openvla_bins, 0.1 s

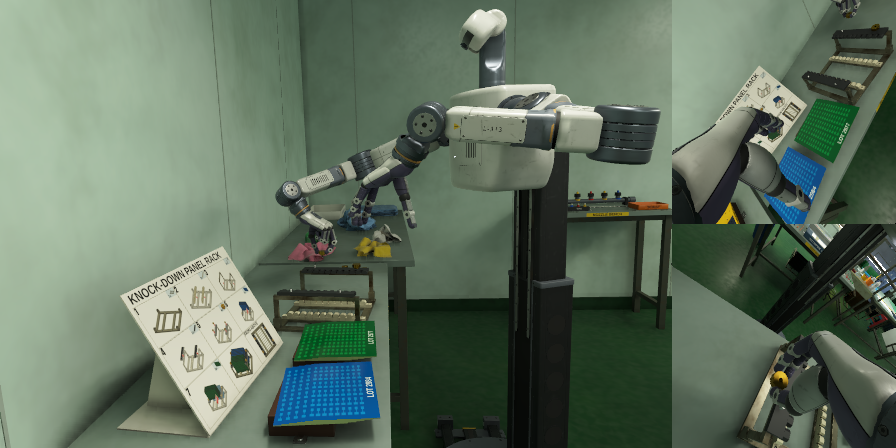R -44 88 1640, 5 99 16, 98 -2 -18, 18, tips 15 28 124, 23 61 126, 5 61 124, -10 42 56, -22 41 51. L 104 -6 1007, 4 99 16, 81 6 -58, 96, tips 15 12 123, 21 -106 124, 4 -106 125, -13 -107 122, -28 -104 102. Base. Camera 1336, -5 -99 -16

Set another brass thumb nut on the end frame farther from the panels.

123 134 122 128 122 127 9 128 128 128 128 128 128 128 128 128 128 128 128 128 128 128 128 128 128 128 128 128 255 128 128 128 128 128 128 128 128 128 128 128 128 128 128 128 128 128 128
